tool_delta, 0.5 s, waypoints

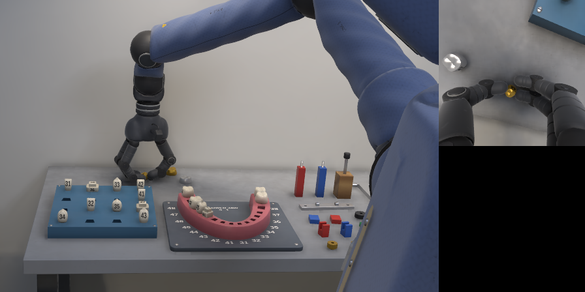R -152 616 1656, -1 100 1, -92 0 -40, 11, tips 0 -19 158, 15 13 159, -15 17 160. Base. Camera 1420, 2 30 95, 100 -7 0

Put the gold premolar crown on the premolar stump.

R500500492500500499509t500495500i500505500m500505500 B500500500
